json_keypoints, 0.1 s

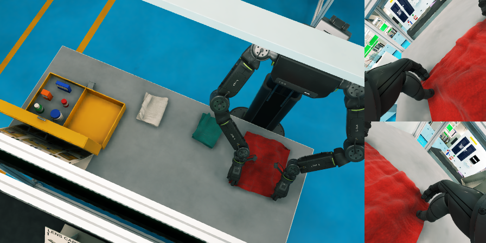R 494 -62 14, 8 1 -100, 98 17 8, 29, tips 12 19 104, 20 60 105, 5 61 105, -8 34 55, -18 33 50. L 473 160 14, 8 0 -100, -100 -1 -8, 29, tips 12 -19 104, 20 -60 106, 5 -61 105, -8 -34 55, -18 -33 50. Base. Camera 1040 -245 1894, -36 -10 -93, -41 91 6
{"right": {"points": [484.2, -63.1, 133.8, 469.5, -65.6, 12.2, 518.0, -57.4, 16.1], "thumb": [11.8, 18.8, 104.4], "index": [19.6, 60.4, 105.4], "middle": [5.3, 61.0, 105.3], "ring": [-8.5, 33.5, 55.5], "little": [-17.8, 32.5, 50.2]}, "left": {"points": [463.7, 160.0, 133.7, 449.0, 159.6, 12.1, 497.9, 160.0, 16.1], "thumb": [12.2, -18.9, 104.4], "index": [19.7, -60.3, 105.6], "middle": [5.1, -60.9, 105.4], "ring": [-8.4, -33.8, 55.3], "little": [-18.1, -32.6, 50.3]}, "base": [0.0, 0.0, 0.000]}

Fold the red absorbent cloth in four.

{"right": {"points": [484.7, -63.7, 129.0, 472.9, -65.9, 7.6, 516.7, -58.5, 11.4], "thumb": [12.8, 21.8, 104.4], "index": [19.6, 58.4, 105.4], "middle": [5.3, 58.0, 105.4], "ring": [-8.5, 33.7, 55.8], "little": [-17.6, 32.6, 49.9]}, "left": {"points": [463.7, 160.9, 128.1, 452.6, 160.6, 6.7, 495.7, 161.0, 10.4], "thumb": [13.2, -22.9, 103.4], "index": [19.7, -57.3, 104.6], "middle": [5.2, -57.9, 104.4], "ring": [-8.3, -34.0, 54.8], "little": [-17.9, -32.6, 50.3]}, "base": [0.1, 0.1, 0.000]}
